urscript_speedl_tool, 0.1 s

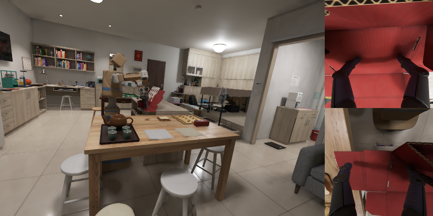R -187 351 1733, 2 100 1, -36 -1 93, 126, tips 0 -74 146, 0 76 146. L -222 367 1923, 28 95 10, -36 1 93, 89, tips 0 53 146, 0 -52 147. Base. Camera 386, 2 19 98, 100 -9 0

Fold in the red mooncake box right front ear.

speedl(in_tool([-0.038, -0.110, -0.008, 0.04, -0.09, 0.00]), a=5) # right
rq_move(0) # right
set_thumb([0.000, 0.000, 0.000]) # right
set_index([0.000, -0.013, 0.008]) # right
speedl(in_tool([0.000, 0.000, 0.000, 0.00, 0.00, 0.00]), a=5) # left
rq_move(67) # left
set_thumb([0.000, 0.000, 0.000]) # left
set_index([0.000, 0.000, 0.000]) # left
set_base([0.000, 0.000, 0.00])
